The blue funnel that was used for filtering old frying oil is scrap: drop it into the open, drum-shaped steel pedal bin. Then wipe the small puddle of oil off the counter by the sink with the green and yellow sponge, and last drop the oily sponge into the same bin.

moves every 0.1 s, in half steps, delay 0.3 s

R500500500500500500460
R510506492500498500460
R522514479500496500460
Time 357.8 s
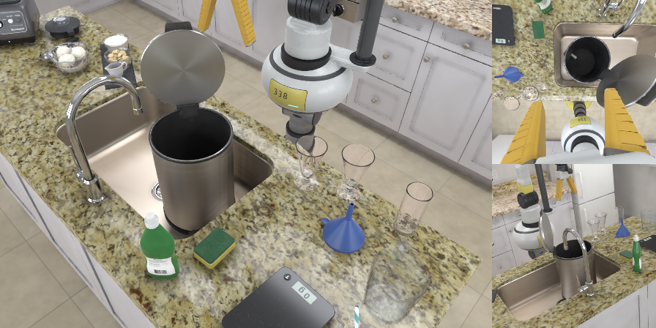C545 R488632491500600500416500554111e551558582

R540526458500492500500
R558536441500488500460
R570544429500484500467
R574546427499484498500
R574546427499484498500
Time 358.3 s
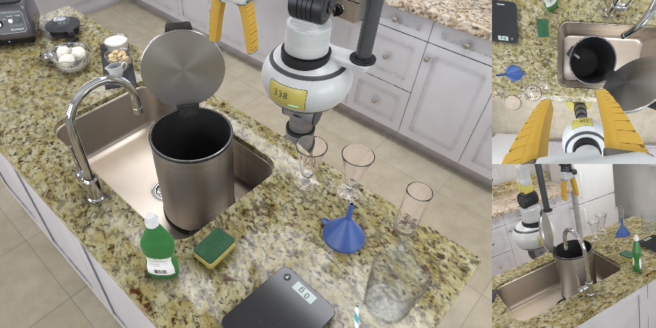C545 R494636485500600500413499550073e551558581

R573548425499484498500
R575548425497484499500
R575548425497484499500
R574546427499484498500
R575546425499484498500
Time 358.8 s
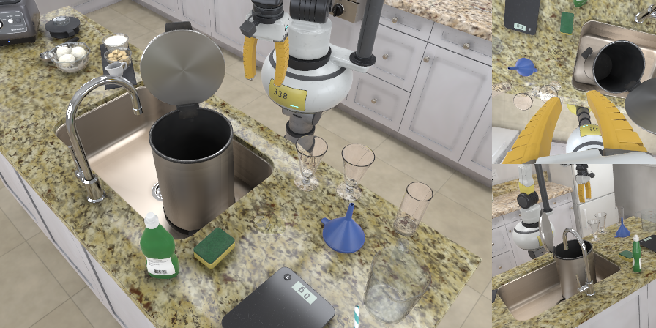C545 R514648466499600501407499537053e548559570

R573546425499484498500
R574548427497484499500
R574548427497484499500
R574548427499484498500
R574550427499484498500
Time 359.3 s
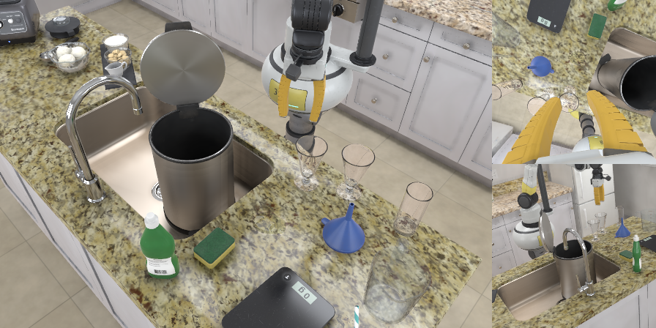C545 R531659449499600501403499524053e548564553

R572552428497484499500
R570556429497482499500
R567560432499484498500
R556572442499484498500
R544582457497484499500
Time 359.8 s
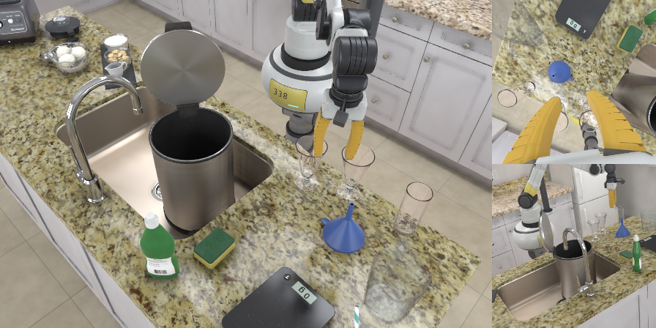C545 R553674428499600501400499508053e553573534

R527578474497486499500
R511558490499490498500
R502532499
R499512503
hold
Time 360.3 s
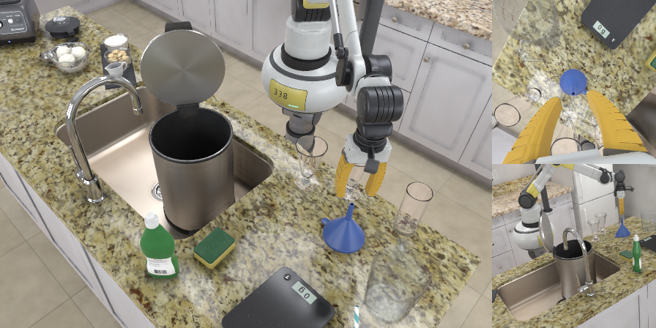C545 R565693416499600500400499494053e558586518

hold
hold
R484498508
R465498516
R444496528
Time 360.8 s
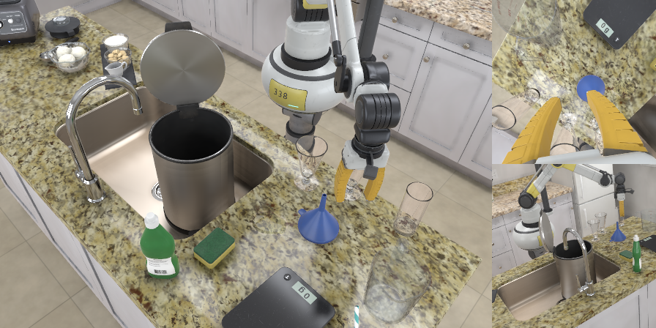C545 R565696417500600500400500493053e558588516

R435494533
R443494531
R460496520
R482500510
hold
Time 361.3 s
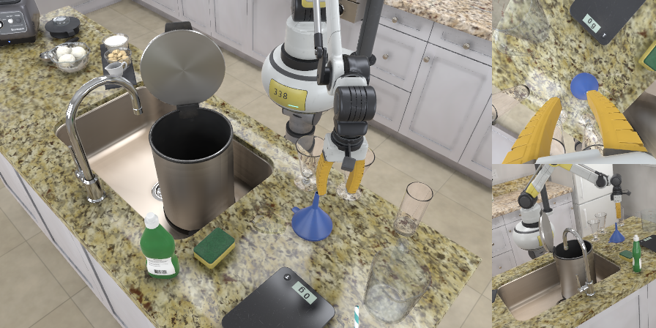C545 R553695422500600500400500493053e554584520

R500500500
hold
R498502501
R487508507
R476516511
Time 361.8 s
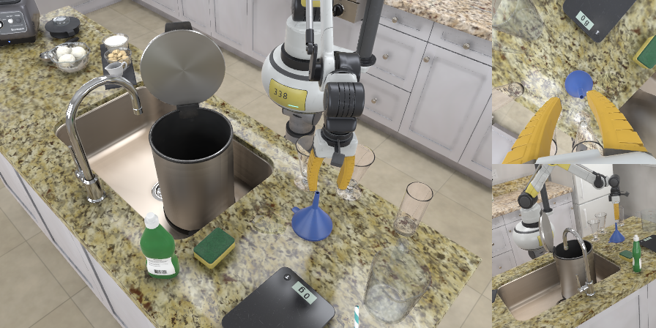C545 R550695424500600500400500493053e552582521

R478530510
R487544507
R494550502
R498550501
R500544500
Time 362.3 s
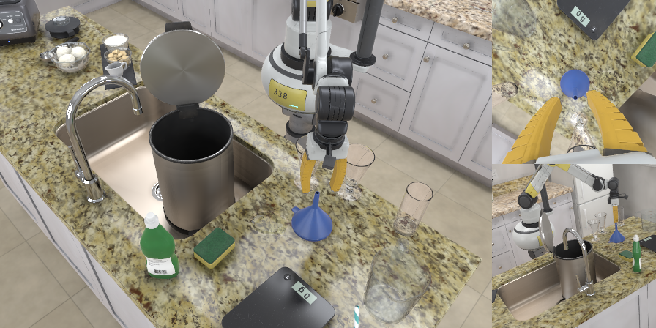C545 R546700426500600500400500493053e550583521

R500534500
R500518500
R500506500
hold
R500500500500500500460
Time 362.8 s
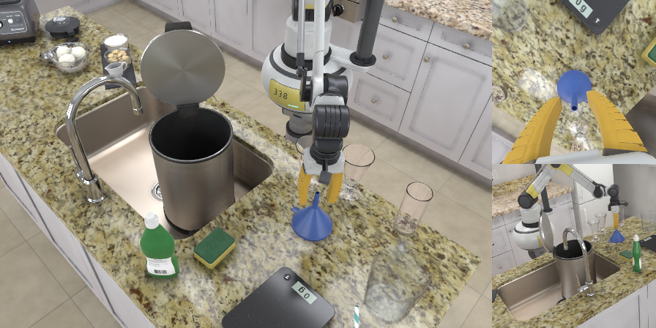C545 R545711426500600500400500493053e550588516

R500500500500500500460
R500500500500500500460
hold
hold
R500500500500500500460
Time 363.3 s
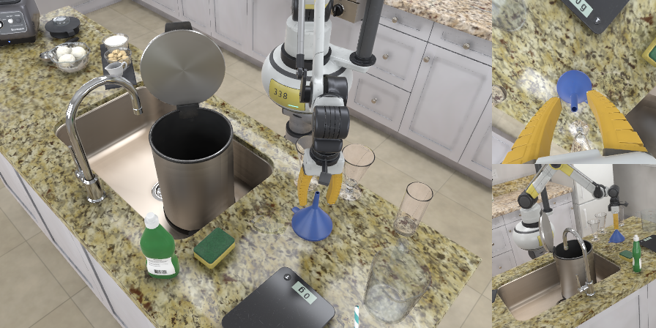C545 R545711426500600500400500493053e550589515

hold
hold
R500500500
R500500500500500500496
hold
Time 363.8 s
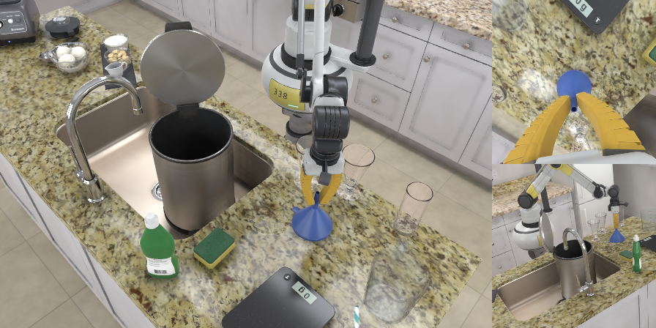C545 R545711426500600500400500493011e550589515

R500500500498500501504
hold
hold
hold
hold
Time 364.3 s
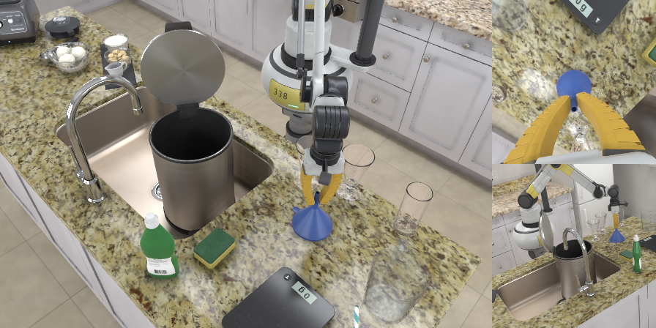C545 R545711426500600500400500493011e550588516

hold
hold
R500482500500502500500
R498460501500506500500
R489432504500512500500
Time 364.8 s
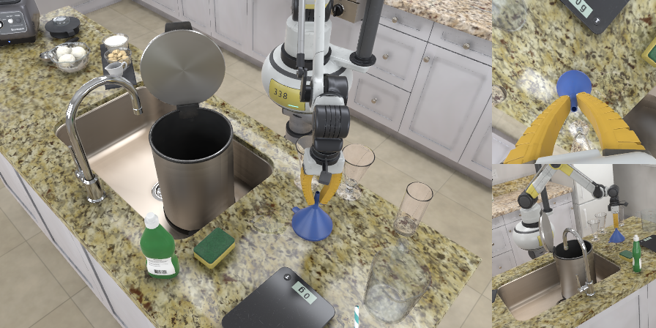C545 R545711426500600500400500493011e550588516

R474416509500516500500
R453416517500518500500
R435424525500520500500
R420436530500520500500
R413450537500518500500
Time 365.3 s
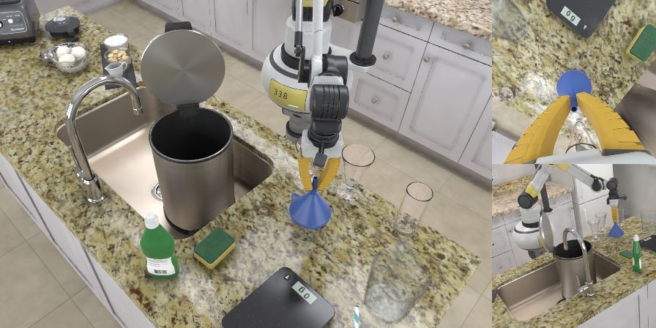C545 R542696428500600500400500502011e549582522

R413456543500518500500
R414458550501518502500
R416458557501518502500
R420460562501518502500
R424462567501518502500
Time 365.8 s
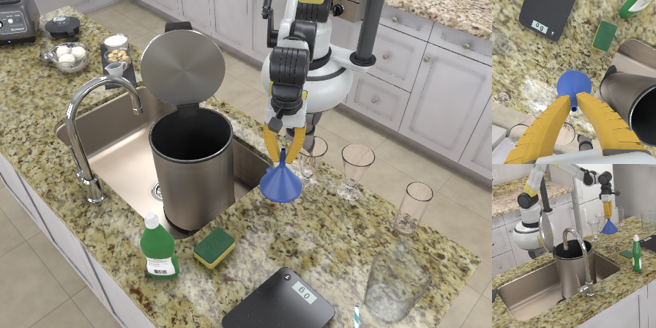C545 R520681437501600500402501520011e542574533

R426464568503518501500
R423468571503518501500
R423476570501516502500
R419482571500518500500
R420486573500518500500
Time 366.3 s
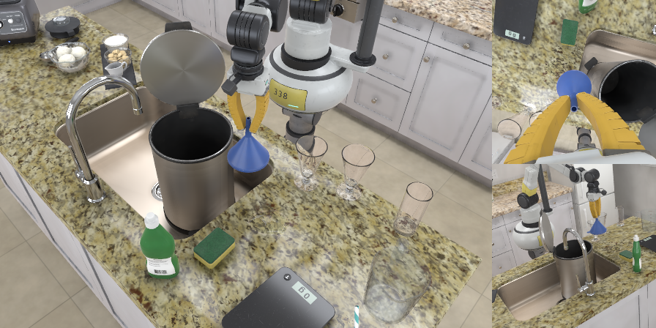C545 R500671454500600500407500536011e538567547

R419494571503518501500
R416504570503518501500
R418518567503518501500
R422534561501520502500
R435554550501520502500
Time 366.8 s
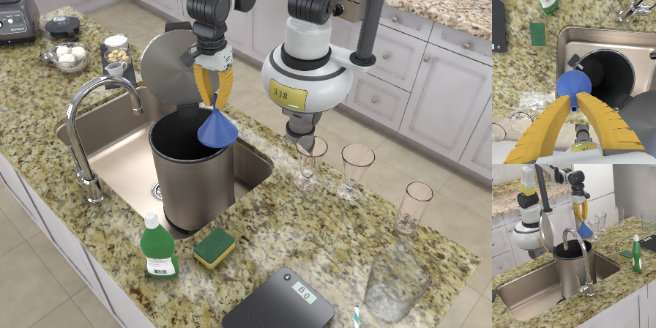C545 R480667470501600499413501549011e535564557

R452566538501518502500
R467560522503512501500
R482540510503508501500
R493520505
hold
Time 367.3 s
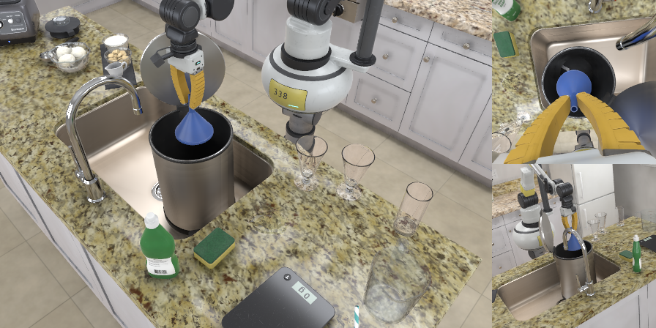C545 R461679486500600499423501564011e528566557

hold
hold
R502500499500500500536
hold
R500500500
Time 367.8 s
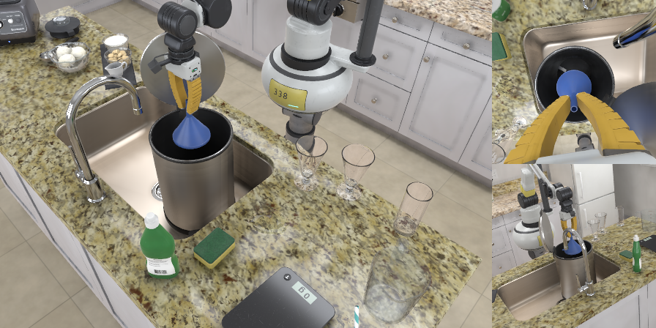C545 R460683487500600500425500566011e525567555

hold
hold
hold
hold
hold
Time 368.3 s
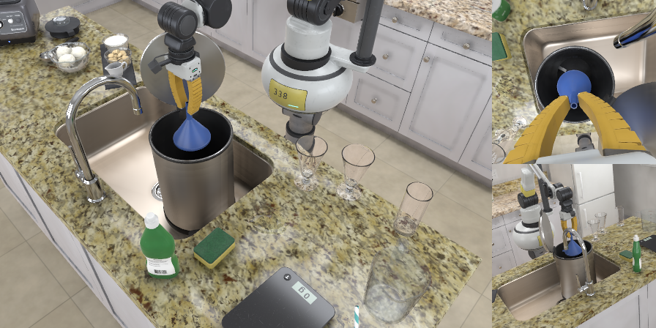C545 R460683486500600500425500566028e525567555

R501502497
R504504482
R508508463
R513514436
R519518417500500500540
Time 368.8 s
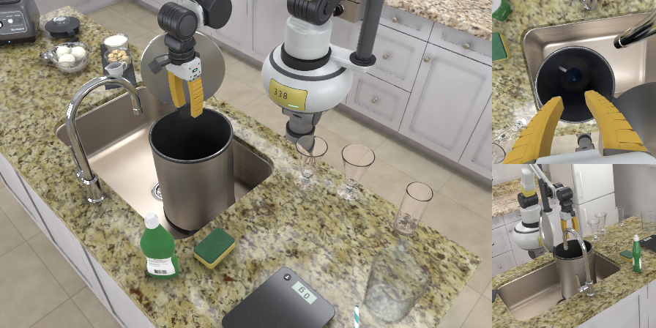C545 R460683486500600500425500566045e525567555

R523522403500498500540
R524522398498498501540
R523522397498500501540
R524522398497500499528
R522522401
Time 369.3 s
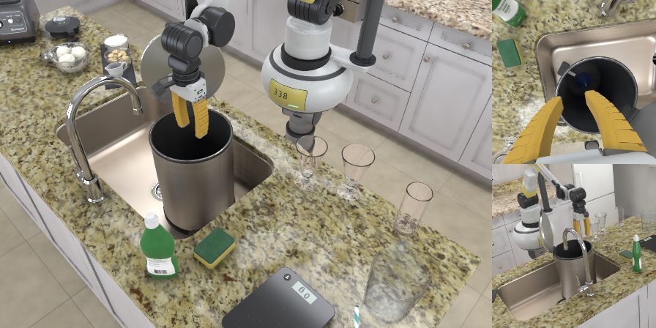C545 R465688466500600501424499565054e522573545

R522524399
R522524401
R524526398
R522528401
R521532404
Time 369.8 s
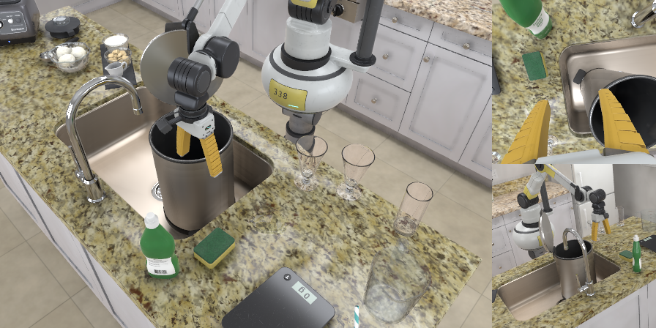C545 R471694440500600501424500565094e520585528

R521540404498498501500
R520550412
R515562429
R511570452
R504558475
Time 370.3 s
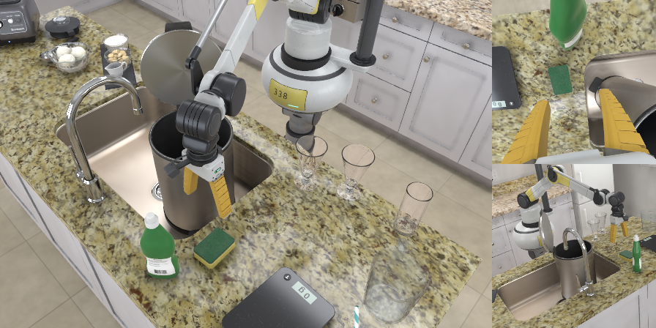C545 R477703414500600501424499564094e520604511

R501540491
R500520500
hold
hold
hold
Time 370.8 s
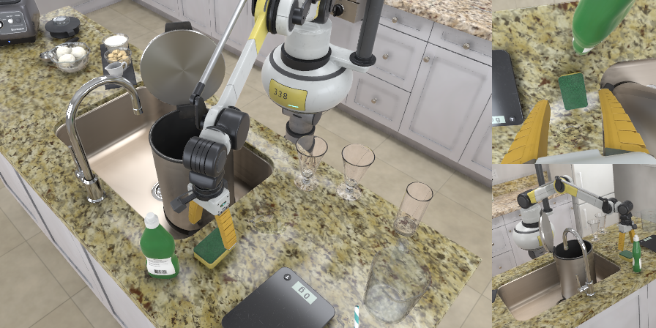C545 R479717405500600500423500564094e519621503

R500520500
R501542497
R501556497500502500500
R501556497
R502550499
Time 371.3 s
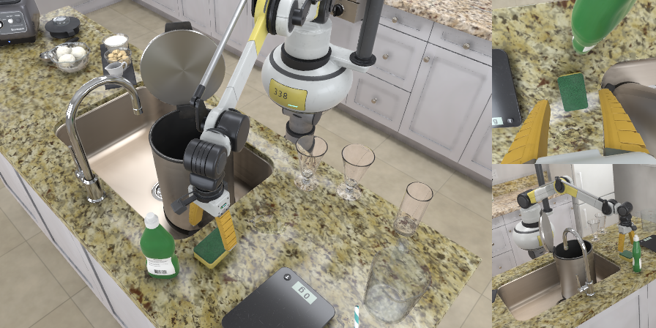C545 R479720405500600500423500564094e519622503

R502540499
R500522500
hold
hold
R500500500500500500460
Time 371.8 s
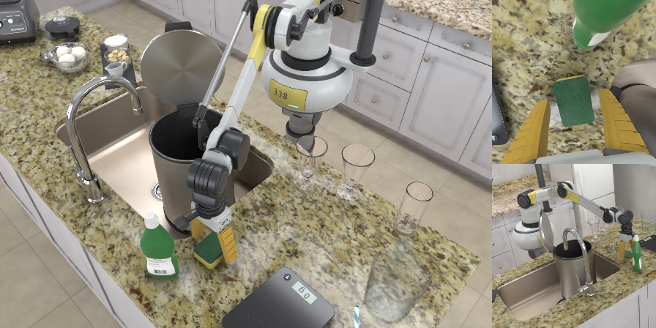C545 R480732405500600500424500565094e519630500

R500500500500500500460
R500500500500500500460
hold
R500500500500500500460
R500500500500500500472
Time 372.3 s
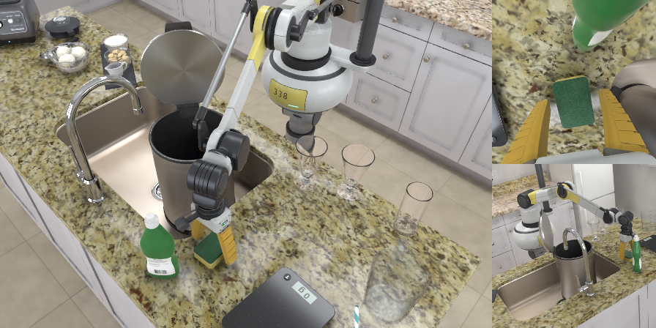C545 R480733405500600500424500565094e518631500

hold
hold
hold
hold
hold
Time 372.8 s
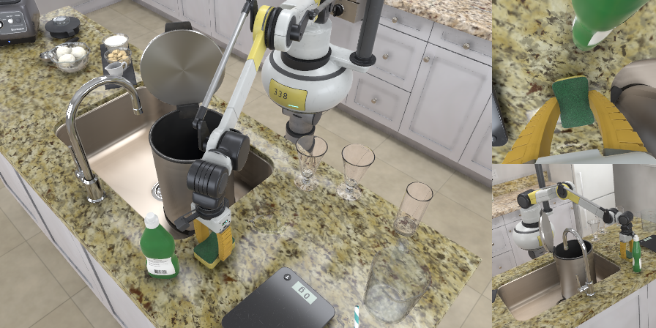C545 R480733405500600500424500565046e518631500

R500500500500500500497
hold
hold
hold
R507482502
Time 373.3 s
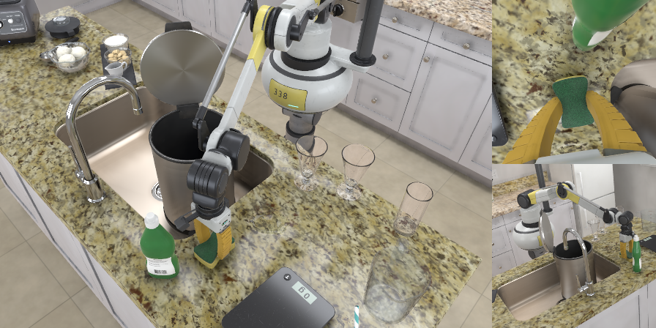C545 R480732405500600500424500565042e518630500

R518464504
R541462509
R566470513
R591484517
R605494520
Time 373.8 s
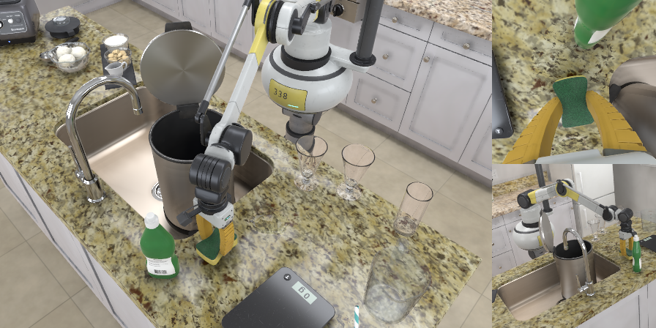C545 R482728406500600500424500565042e519626501

R612500522
R609502521
R600506520
R584512515
R556528510
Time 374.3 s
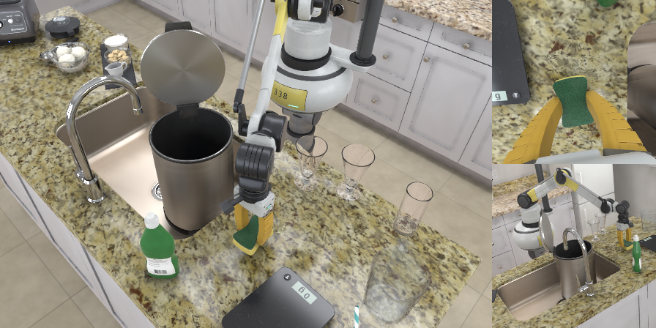C545 R508725411499600499424500565042e530611503

R532542506
R508540506
R495532510
R476518523
R461510535
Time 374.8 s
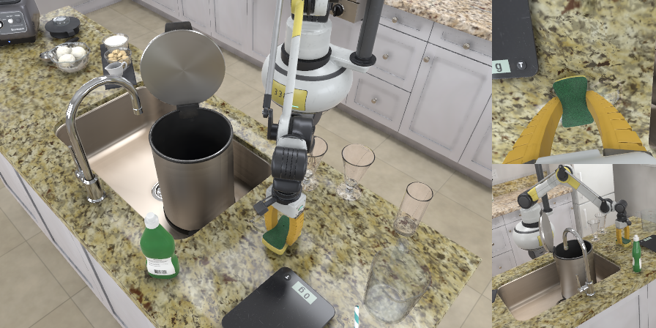C545 R524732414499600500424500565042e539608503

R449504541
R448504544
R446504545
R446504545
R446502545
